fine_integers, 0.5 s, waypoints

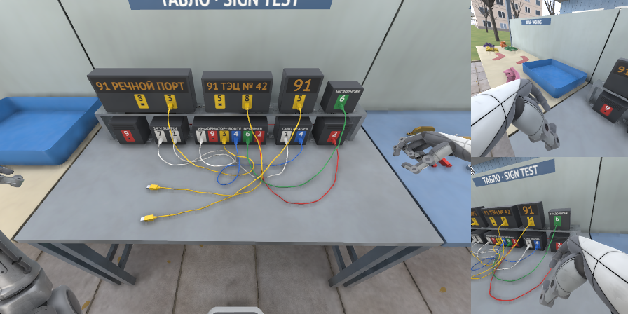R 513 -473 1026, 2 65 -76, 100 -2 0, 15, tips 16 29 122, 18 73 124, 7 47 80, -11 43 71. L 446 558 1047, 58 -27 -77, -42 -91 0, 15, tips 16 -28 122, 18 -73 124, 7 -47 80, -11 -44 71. Base. Head 0 46. Camera 134 -5 1435, 69 0 -72, 0 -100 0
51300,-47275,102645,-18351,-18015,-6764,1505,1607,2869,12236,1775,7276,12364,709,4713,7965,-1077,4310,7080,44610,55842,104740,27609,-6105,9995,1537,1609,-2846,12172,1772,-7286,12397,703,-4720,7970,-1088,-4355,7104,0,0,0,-13,8009

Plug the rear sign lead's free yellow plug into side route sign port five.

51287,-47180,102669,-18386,-18006,-6733,1460,1574,2869,12220,1758,7292,12356,708,4706,7945,-1078,4357,7050,44601,55947,104687,27506,-6176,9968,1525,1596,-2832,12172,1773,-7273,12399,703,-4677,7917,-1086,-4371,7033,-1,8588,-1,-12,8009
